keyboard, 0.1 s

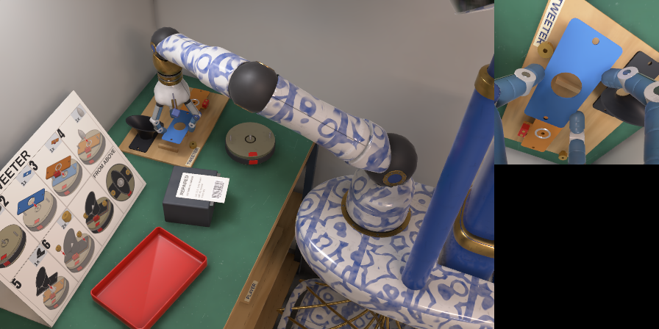R -173 1048 1101, 0 100 0, -95 0 32, 61, tips 0 -44 147, 31 19 146, -31 18 146. Base. Camera 1946, 1 74 67, 100 -1 0

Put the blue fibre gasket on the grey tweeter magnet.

> d8 r6 e3 x15
